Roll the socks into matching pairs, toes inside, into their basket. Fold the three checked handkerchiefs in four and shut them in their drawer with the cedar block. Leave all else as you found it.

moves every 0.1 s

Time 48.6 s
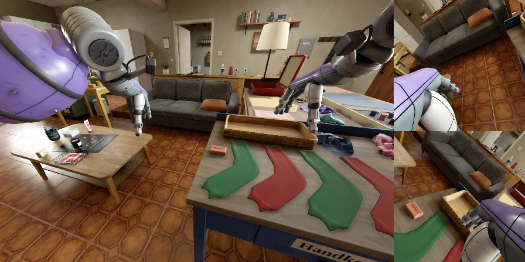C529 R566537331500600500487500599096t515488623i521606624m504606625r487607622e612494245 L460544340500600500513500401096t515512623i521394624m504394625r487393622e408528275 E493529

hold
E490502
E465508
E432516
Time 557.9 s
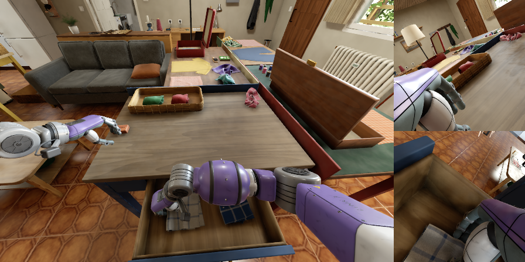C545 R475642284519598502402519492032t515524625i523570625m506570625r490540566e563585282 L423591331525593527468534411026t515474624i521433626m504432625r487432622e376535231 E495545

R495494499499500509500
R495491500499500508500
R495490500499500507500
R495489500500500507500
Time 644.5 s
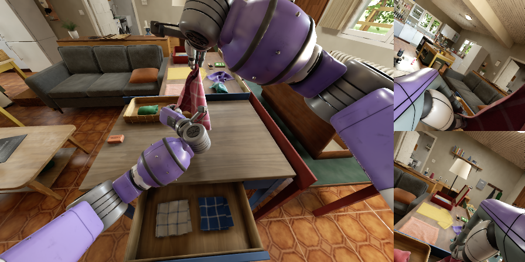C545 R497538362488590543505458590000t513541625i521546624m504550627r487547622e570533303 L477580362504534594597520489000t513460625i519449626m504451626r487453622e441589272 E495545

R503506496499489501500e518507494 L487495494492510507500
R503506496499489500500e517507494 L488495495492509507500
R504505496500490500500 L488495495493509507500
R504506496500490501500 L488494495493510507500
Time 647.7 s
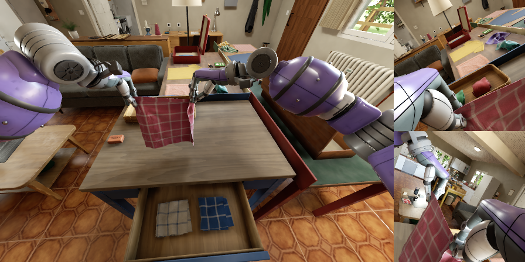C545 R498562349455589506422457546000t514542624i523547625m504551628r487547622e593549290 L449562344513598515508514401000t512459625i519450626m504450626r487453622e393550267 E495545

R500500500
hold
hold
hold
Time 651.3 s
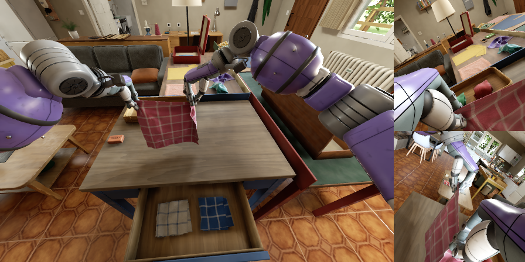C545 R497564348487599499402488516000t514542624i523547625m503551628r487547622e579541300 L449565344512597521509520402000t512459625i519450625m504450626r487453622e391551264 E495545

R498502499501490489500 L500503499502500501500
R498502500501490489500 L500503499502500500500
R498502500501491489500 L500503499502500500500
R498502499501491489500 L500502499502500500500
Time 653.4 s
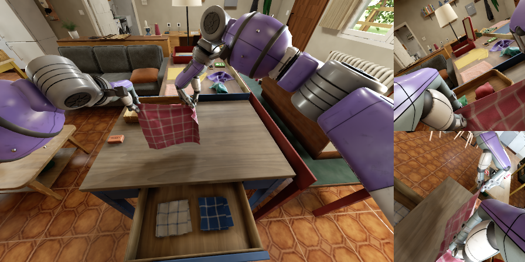C545 R497566348517598502402518489000t514542624i523547625m503551628r487547622e563533305 L449567343512596527509526404000t512459625i519450625m504450626r487453622e390553262 E495545

R501502489e511499498 L500502489499500500500
R502503478501500499500 L501505478497500500500
R502503472501500498500 L502506473496500500500
R501502473 L502505475496500499500
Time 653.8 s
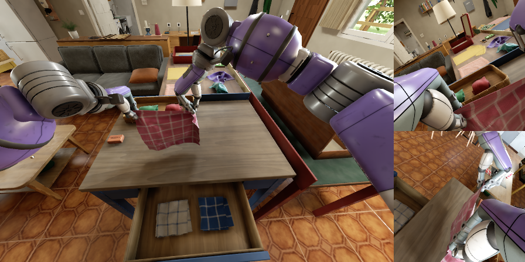C545 R497567339519598503402519489000t514542624i523547625m503551628r487547622e569533304 L450569334512597523509522403000t512459625i519450625m504450626r487453622e388553258 E495545

R502503475499500499500 L502506476496500499500
R502503476499500498500 L502506476496500500500
R501504481 L502505482496500500500
R501504488 L501504489
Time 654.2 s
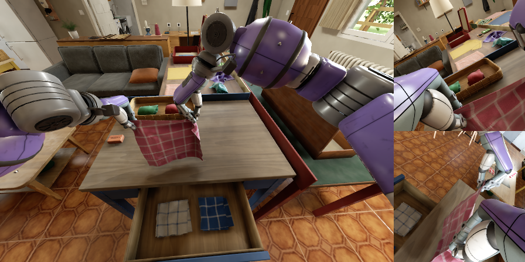C545 R498568330521598503403521489000t514542624i523547625m503551628r487547622e574534302 L451571325512598518509517402000t512459625i519450625m504450626r487453622e386552254 E495545

R501504491 L500504492498500500500
R501504492 L500504492498500500500e497496495
R501504492 L501504492498501500500
R501505493 L501504493
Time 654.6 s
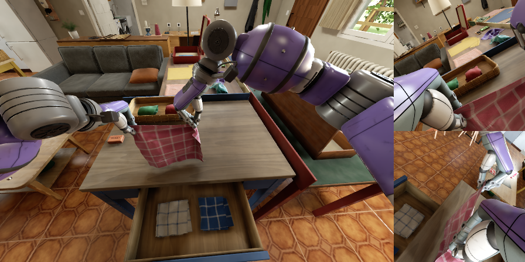C545 R498570326521598503403521489000t514542624i523547625m503551628r487547622e576535302 L451573322512598516509515401000t512459625i519450625m504450626r487453622e385552253 E495545

R500507499500500501500 L500507499498500500500
R500507505500500502500 L499507506497500500500
R500508509500500502500 L499508509497500499500
R500508510500500502500 L499508510498500499500
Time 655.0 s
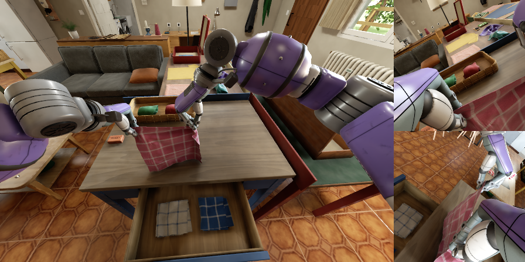C545 R498574328518598503402518489000t514542624i523547625m503551628r487547622e577538301 L451577324513598512509511401000t512459625i519450625m504450626r487453622e385553253 E495545

R499509512500500502500 L499509513498500500500
R498510516500500502500 L498510516498500500500
R498511518500500502500 L497510518498500500500
R498511518 L497511519498500500500
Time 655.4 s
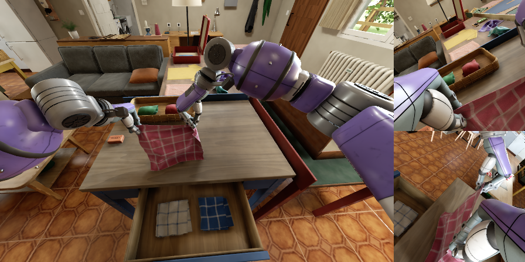C545 R497578335515599502402516489000t514542624i523547625m503551628r487547622e575541302 L450581331513599509509508401000t512459625i519450625m504450626r487453622e388555256 E495545

R498510518500500501500 L498510518498500500500
R498510518500500502500 L498510518498500500500
R498511517500501502500e494502502 L498511517
R498512516500503502500 L498511516499500500500
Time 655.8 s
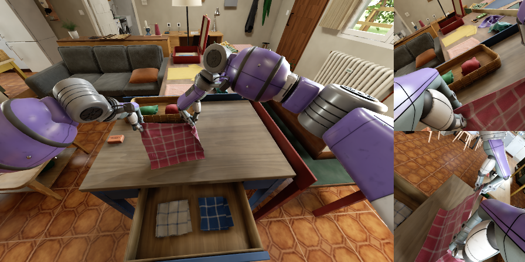C545 R496583343513599501401513490000t514542624i523547625m503551628r487547622e571542303 L449585338513599506509505400000t512459625i519450625m504450626r487453622e391557260 E495545

R499511515500504502500 L498511515498500500500
R499511515500504502500 L498510515e506500507
R499512515500503502500 L498512515499500500500
R498511515501503503500 L498512516498500500500
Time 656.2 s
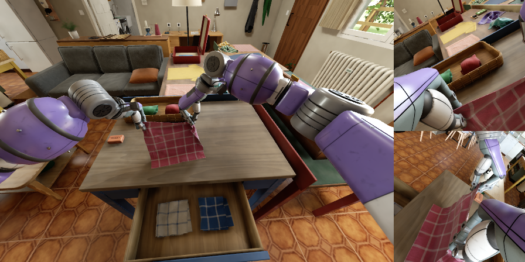C545 R496588349510600500401510495000t514542624i523547625m503551628r487547622e568544303 L448590345513599503509502400000t512459625i519450625m504450626r487453622e394558263 E495545

R499511515501504503500 L498512515
R499512516500504502500 L498511515499500500500
R499513516500503502500 L498512516
R498513517500503502500 L498513517
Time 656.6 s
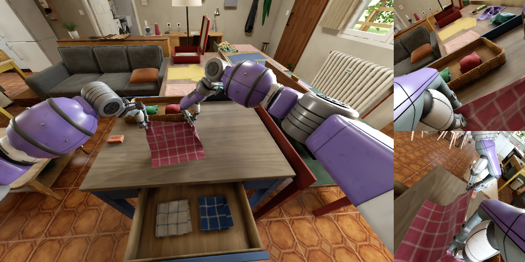C545 R495593356506600500400506500000t514542624i523547625m503551628r487547622e564547304 L448596352513599501508500400000t512459625i519450625m504450626r487453622e397560267 E495545

R499513518501503501500 L498513517
R499513517501503501500 L498513517
R499513517500503501500 L498513518
R499512517500503501500 L499512517
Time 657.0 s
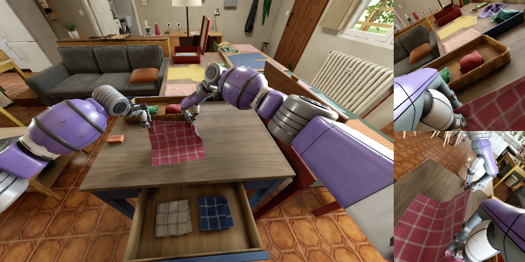C545 R494599364504600499400504505000t514542624i523547625m503551628r487547622e556549304 L447601359514599501508500400000t512459625i519450625m504450626r487453622e402562270 E495545

R499507511501502501500 L499508510
hold
R500500500
hold
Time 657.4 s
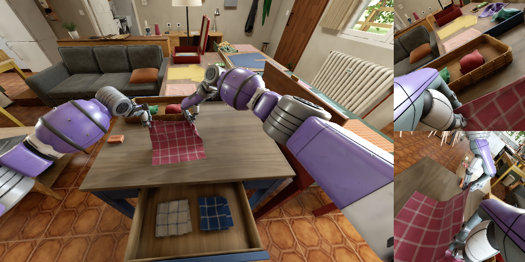C545 R494600366503600500400503506000t514542624i523547625m503551628r487547622e553549305 L447603361513599501509500400000t512459625i519450625m504450626r487453622e403563272 E495545

hold
hold
hold
R500502505500501501500 L500504503501498500500
R499505511500502502500 L499508507502496500500
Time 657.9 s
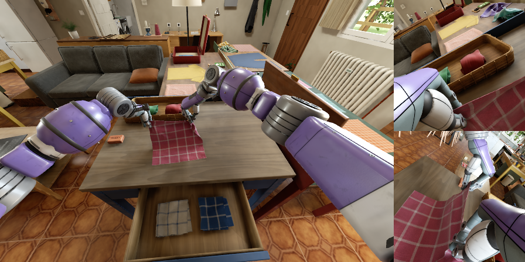C545 R494601367502600500400502507000t514542624i523547625m503551628r487547622e553549305 L447604362513599503511501401000t512459625i519450625m504450626r487453622e404563272 E495545

R498506513500503502500 L498510509502495500500
R498505511 L498510508503495500500
R499505502500499498500 L500507500505497501500
R501504492500497493500 L502504491508499501500
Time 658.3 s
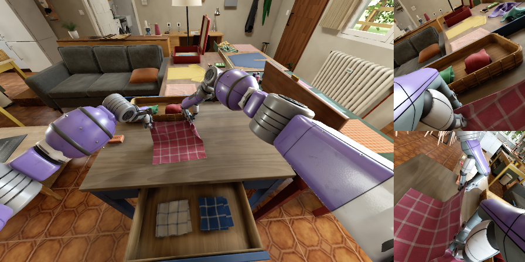C545 R493603369503600500400504507000t514542624i523547625m503551628r487547622e545548305 L446607364512599509516507402000t513459625i519450625m504450626r487453622e405566271 E495545

R502504488500496491500 L503503486509500501500e487506484
R502504487500496491500 L503503485509500502500e488505484
R503506486500496491500 L504504485509500501500
R504506486500496492500 L505505486508500501500
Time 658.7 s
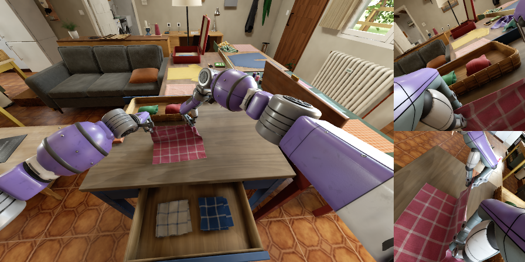C545 R495605364517599501401517501000t514542624i523547625m503551628r487547622e549548305 L448609358511597523516521404000t513459625i519450625m504450626r487453622e400569264 E495545

R506508485499497492500 L506506485507500501500
R506507485499497492500e510499499 L505506486507500501500
R505507485500497492500e509498500 L504506486507500501500t504480492
R505507486500497493500 L505506485508500501500
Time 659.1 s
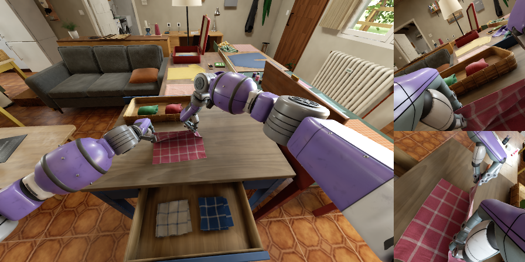C545 R497608357528596502404528497000t514542624i523547625m503551628r487547622e553549304 L450611352509594533515532406000t513459625i519450625m504450626r487453622e398573258 E495545

R504508486500497494500 L504507486507500501500
R504510487500498495500 L504509487506500501500
R504510488500498495500 L503509488506500501500
R504510489500498495500 L504508488506500501500
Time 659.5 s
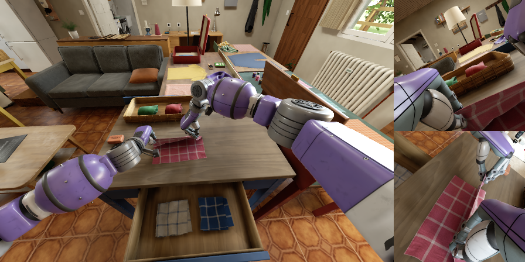C545 R499612352536593503407536493000t514542624i523547625m503552628r487547622e556550304 L452614347508590542515541410000t513460625i519451625m504450626r487453622e398578251 E495545

R504509489500498495500 L503508489506500501500
R505510488500498495500 L504508488506500501500
R504510488500498495500 L504509488507500501500
R504509489500498496500 L503508489506500501500
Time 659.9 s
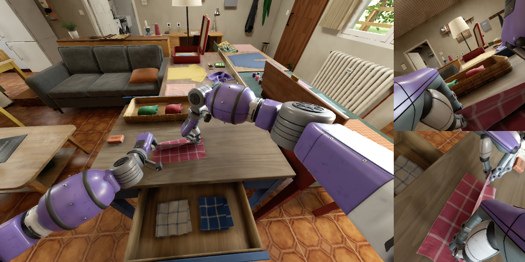C545 R501616347542591505410542491000t514542624i523547625m503552628r487547622e558552303 L454618342506586551514550414000t513460625i519451625m504450626r487453622e399582245 E495545

R503506493500498497500 L501505493
L500501497501500500500
R500500500500500500500
hold
hold
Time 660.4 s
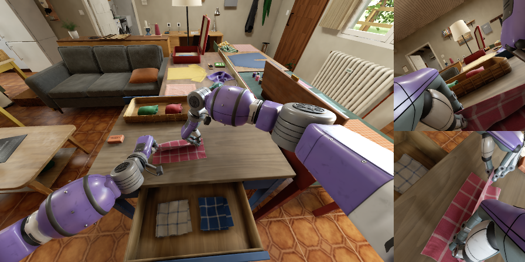C545 R502617345543590505411544490000t514542624i523547625m503552628r487547622e558552303 L454618341506585553514551415000t513460625i519451625m504450626r487453622e399583243 E495545

hold
hold
R501500501
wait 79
R502503498500500499500 L502502498501500501500
R504506495501499497500 L504504495503500501500
R506508493501498496500 L505505493503500500500e501503495
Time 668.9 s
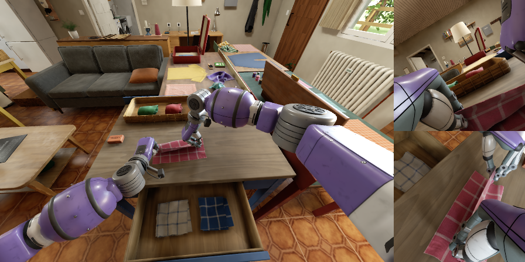C545 R503619344546589507412546489000t514542624i523547625m503552628r487547622e559553303 L455619339505583555513554417000t513460625i519451625m504451626r487453622e400585242 E495545

R505507493500498497500 L505504493503500500500
R505507494500499497500 L504504493503500501500
R504508494500499497500 L504505493503500501500
R502508494 L501506493503500500500
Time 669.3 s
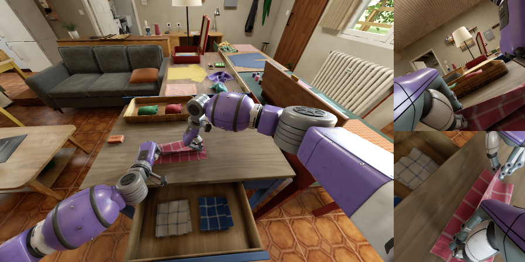C545 R504622341549587508414550487000t514542624i523547625m503552628r487547622e560554303 L457621336505581558513558419000t513460625i519451625m504451626r487453622e401586240 E495545

R499508495 L497508493502500500500
R497508495 L495508493502500500500
R496508495e498501500 L495508493502500500500
R495507495 L493507494502500501500
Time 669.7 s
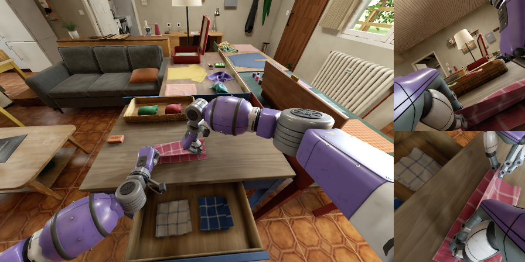C545 R503625339549587507414550487000t514543624i523547625m503552628r487547622e560555302 L456625333505579561513560421000t513460625i519451625m504451626r487453622e400587236 E495545

R493505497500500502500 L491506495
R491506497 L490506496501500500500
R492505498500500502500 L490506496501500500500
R495503499
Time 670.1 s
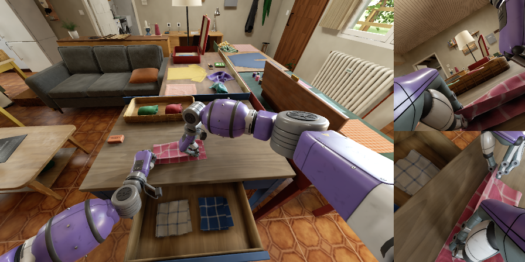C545 R499627338547588507413547487000t514543624i523547625m503552628r487547622e558556302 L452627331504578562512561422000t513460625i519451625m504451626r487453622e399587233 E495545

hold
hold
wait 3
R502501500499500506500
R503501500498500513500
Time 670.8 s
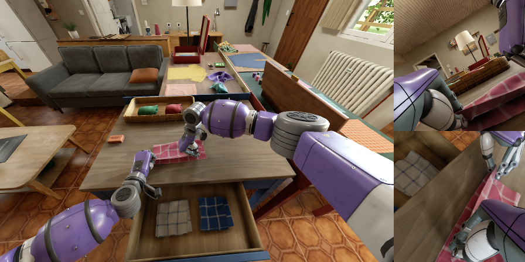C545 R499627338545589508412546487000t514543624i523547625m503552628r487547622e559557301 L452627331504578562512561422000t513460625i519451625m504451626r487453622e399587233 E495545

R504501501497500515500 L499500500
R504501501497500515500
R504502501498500515500
R504502501498500516500
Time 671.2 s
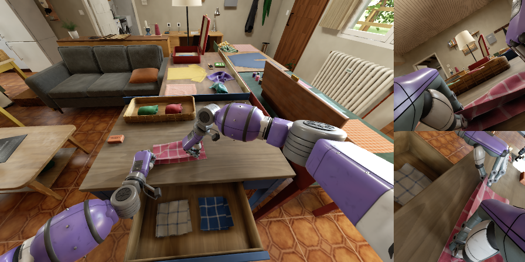C545 R500628337525597504405526485000t514543624i523547625m503552628r487547622e568561298 L452627331504578562512561422000t513460625i519451625m504451626r487453622e399587233 E495545

R504502501497500516500
R503502501498501514500
R502501501499501509500
hold
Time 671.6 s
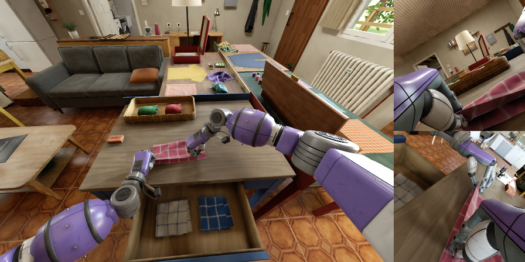C545 R500628337504600501401504485000t514543624i523547625m503552628r487547622e574566294 L452627331504578562512561422000t513460625i519451625m504451626r487453622e398587233 E495545

hold
R500501501
hold
Rm501490494 Li501512495m500507497
R501501500t502508496i498497498m501497496r500506501 Lt503487495i502505498m500501498r500495500
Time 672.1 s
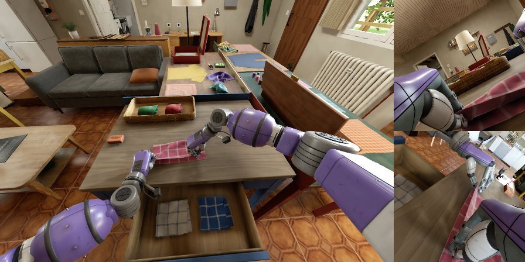C545 R500629338503600501401503485000t514543624i523547625m503552628r487547622e574566294 L452627331504578562512561422000t514460625i520451625m504451626r487453622e399587233 E495545

R502501500t502492500i499511502m500513500r499515501 Lt502502498i502491501m500490499r499485501
R502500501t501480501i499522501m501515499r499523501 Lt501513499i500483500m501484500r499483500
R502500501t502478501i500521501m500518498r500516500 L500500499t501515500m500485500r501488500
R501499500t500484500i499516499r501509499 Li499487499m500489500r501491499
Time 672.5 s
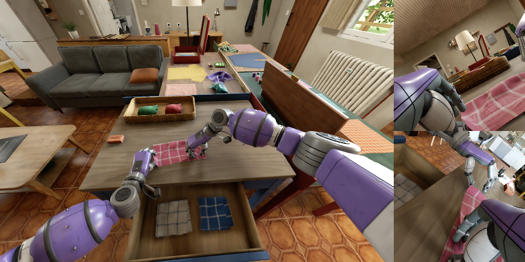C545 R501629338503600501401504485028t515525625i522568626m504569626r487568622e574566294 L452627331504578562512561422020t515471624i521436625m504436625r487436622e398587232 E495545

R501499500t500494500m500506499r501506499 L500499498i500495500m500495500
R502500500 L499499497t500501500
R502500500i500501500 L498500496r500499500
R502500500 L498500495
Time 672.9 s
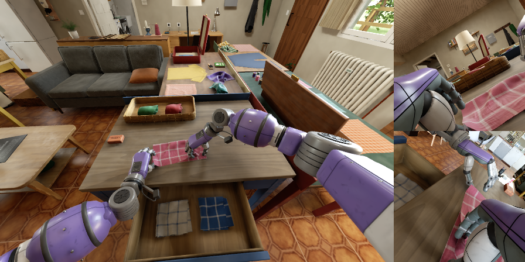C545 R502629338503600501401504485036t515521625i521572625m504572625r487572622e575566294 L451627330504578562512561422026t515474624i521432625m504432625r487432621e398586232 E495545

R502499500 L499499495
R502499500 L499499495
R502500500 L498500495
hold
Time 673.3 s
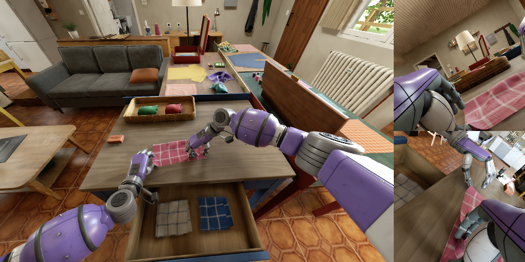C545 R503628338503600501401503485036t515521625i521572625m504572625r487573622e576566294 L451626328504578562513561422026t515474624i521432625m504432625r487432622e397585230 E495545

R501500500
hold
hold
R502490500e504492503 L491498490
R502479500 L483495481
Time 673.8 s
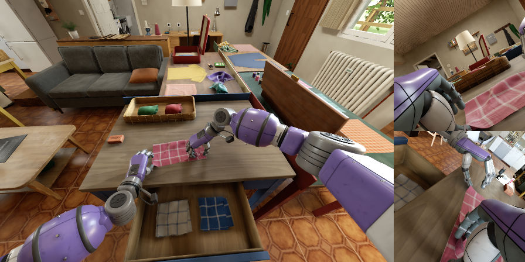C545 R503627338503600501401503485036t515522625i521572625m504572625r487573622e576564294 L449626326504578562512561422026t515474624i521432625m504432625r487432622e395584228 E495545

R497475501 L480489484e481478489
R491477502 L481484491
R488477503500501500500 L481482495
R488478503 L482481496
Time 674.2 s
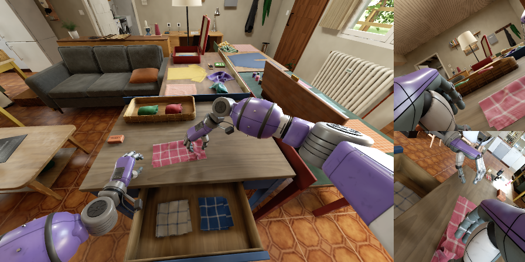C545 R501618339503600501401504486036t515522625i521572625m504572625r487573622e576560296 L442621321504578562512561422026t515474624i521432625m504432625r487432622e387574224 E495545

R488479504500501501500 L484478500498500502500
R488481504499501501500 L486475504495500504500
R488483505499501502500 L488475507493499504500
R488483505 L489475507493499504500
